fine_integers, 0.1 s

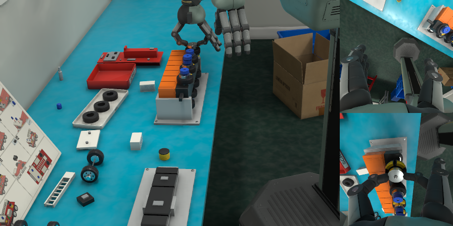R 401 -176 140, 1 1 -100, -93 38 0, 29, tips 0 -25 128, 23 87 141, 0 22 129, -23 86 142. L 420 243 318, 0 0 -100, 0 -100 0, 126, tips 0 76 145, 23 -74 147, 0 -74 147, -23 -74 147. Base. Camera 826 1428 808, -17 -86 -49, -97 24 -7
40124,-17568,13984,-17514,25979,37,2878,0,-2487,12836,2303,8689,14144,0,2162,12950,-2303,8592,14184,42030,24264,31824,-31415,-12,20,12610,0,7573,14487,2303,-7406,14654,0,-7407,14654,-2303,-7407,14654,0,0,0

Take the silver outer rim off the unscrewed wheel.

40159,-17604,14340,-17515,25985,41,1367,0,-1720,12506,2303,8837,14057,0,988,12377,-2303,8577,14194,42062,24258,31807,-31414,-13,8,12610,0,7573,14487,2303,-7406,14654,0,-7406,14654,-2303,-7407,14654,5,-3,1
